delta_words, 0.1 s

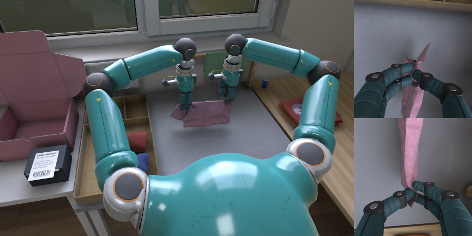R 195 585 788, 0 100 5, -19 -5 98, 0, tips 0 -6 142, 12 6 145, -12 7 145. L 24 584 751, -1 100 3, -20 -3 98, 0, tips 0 7 143, 12 -7 145, -12 -7 145. Base. Camera 721, 0 65 76, 100 0 0

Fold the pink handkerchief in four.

R left 2 up 19 away 17 tipaway 4 tipleft 1 open 1t500506497i500495498m500495498 L left 5 up 18 away 17 tipaway 4 tipleft 1t500492496i500506497m500506498
